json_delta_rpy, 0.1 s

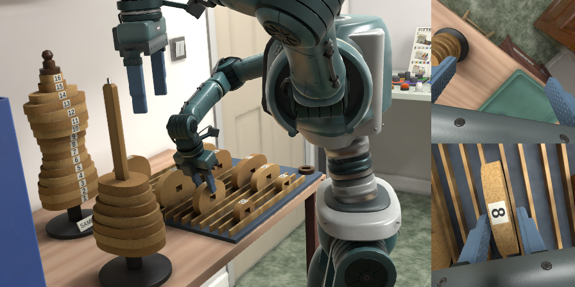R 350 -192 90, -16 -32 -93, -90 44 0, 33. L 316 327 468, 0 0 -100, 0 100 0, 110. Base. Camera 64 1143 654, 18 -94 -31, -98 -16 -8

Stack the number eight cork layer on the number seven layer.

{"right": {"position": {"x": -0.2, "y": -0.3, "z": -0.5}, "grip": 0.00}}
